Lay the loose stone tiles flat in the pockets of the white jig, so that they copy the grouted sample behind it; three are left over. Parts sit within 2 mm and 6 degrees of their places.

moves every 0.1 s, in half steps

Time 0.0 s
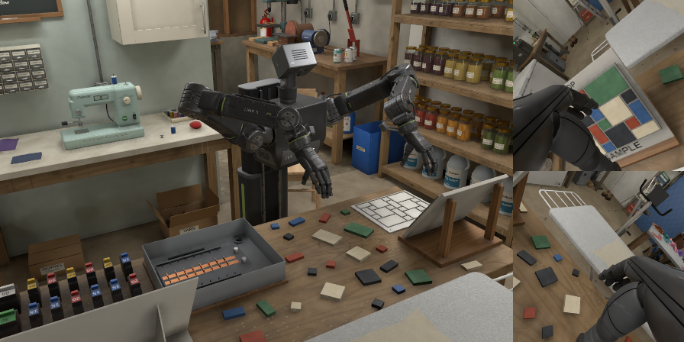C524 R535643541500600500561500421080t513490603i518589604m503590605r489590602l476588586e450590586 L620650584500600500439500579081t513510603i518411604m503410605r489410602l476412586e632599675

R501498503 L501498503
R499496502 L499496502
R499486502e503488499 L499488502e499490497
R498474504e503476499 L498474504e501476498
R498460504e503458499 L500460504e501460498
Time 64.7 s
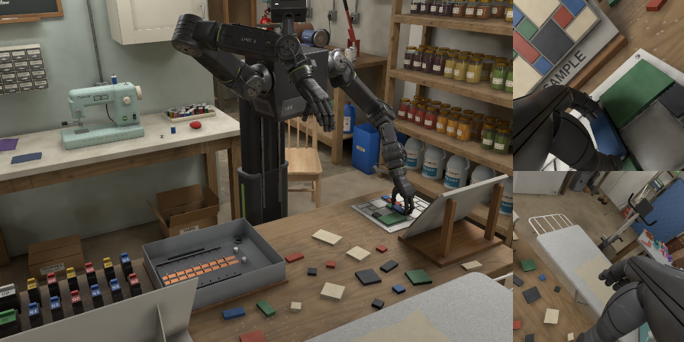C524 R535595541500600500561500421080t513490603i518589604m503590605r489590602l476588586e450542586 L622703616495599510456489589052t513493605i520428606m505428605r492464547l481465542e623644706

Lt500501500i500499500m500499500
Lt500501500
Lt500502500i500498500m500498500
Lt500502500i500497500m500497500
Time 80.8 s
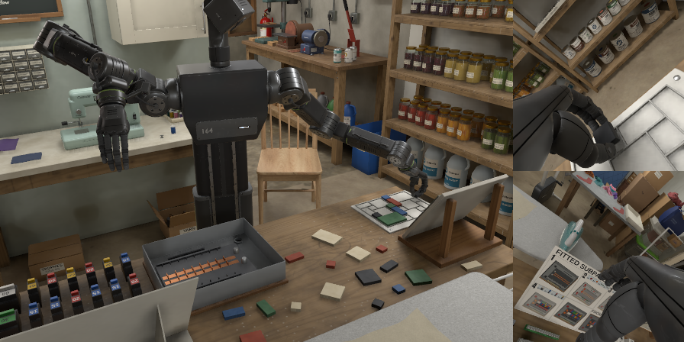C524 R421595489500600500521500402080t513490603i518589604m503590605r489590602l476588586e363542566 L644700638500600500410500457022t513478604i520443605m505443605r491464547l482465542e559637664

hold
hold
Lt500487497
hold
L497502503
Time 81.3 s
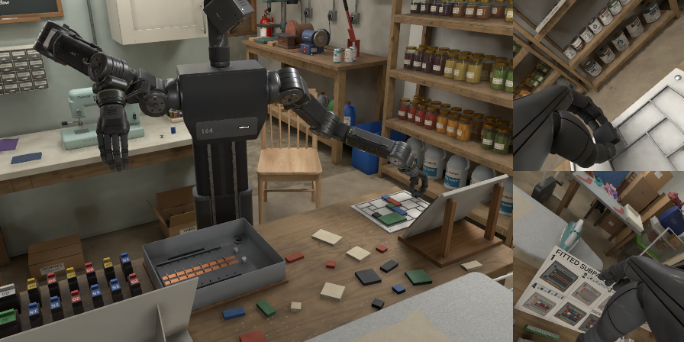C524 R421595489500600500521500402080t513490603i518589604m503590605r489590602l476588586e363542566 L644700639500600500410500456022t512478605i520443605m505443605r491464547l482465542e559637664

L495506506
L495512506
L495518506
L497520503
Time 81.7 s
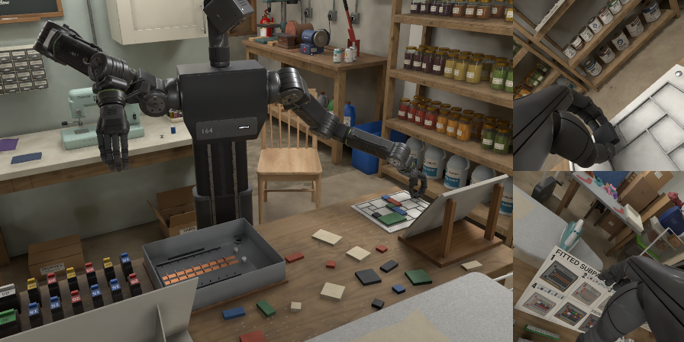C524 R420595489500600500521500402080t513490603i518589604m503590605r489590602l476588586e363542566 L644702639500600500410500456022t512478605i520443605m505443605r491464547l482465542e558638664

L498518501
L498514501
Lt501490497i500504499m500505498
L499504502t500497500i500501500m500502500
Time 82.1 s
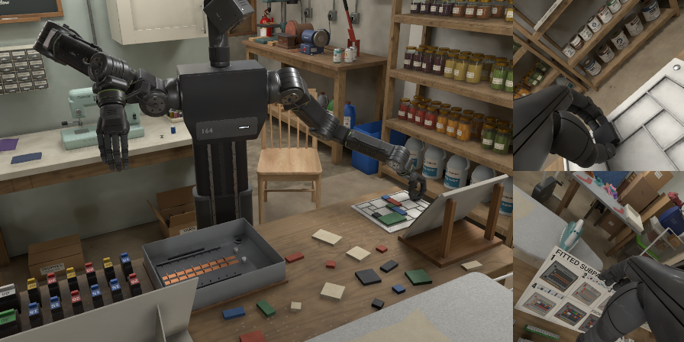C524 R421595489500600500521500402080t513490603i518589604m503590605r489590602l476588586e363542566 L644704639500600501410500456022t512478605i520443605m505443605r491464547l482465542e558639663

Lt500501500i500499500m500499500
Lt500501500i500499500m500499500
L500500500t500501500i500498500m500498500
Lt500502500i500497500m500498500
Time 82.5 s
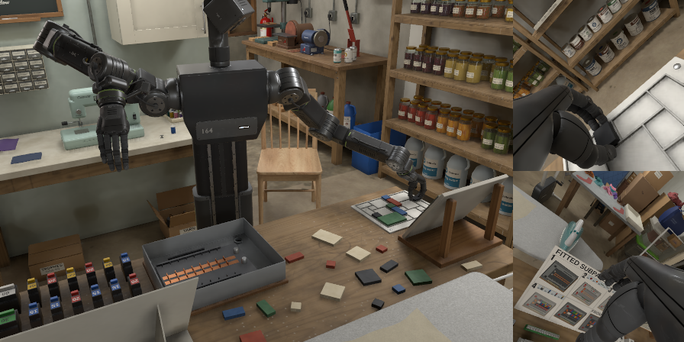C524 R421595489500600500521500402080t513490603i518589604m503590605r489590602l476588586e363542566 L644705639500600500410500456026t512480605i520442605m505442605r491464547l482465542e558639663

Lt500503500i500497500m500497500
Lt500503500m500498500r500500501l500500501
Lr500500503l500502504
Lr500501504l500501503
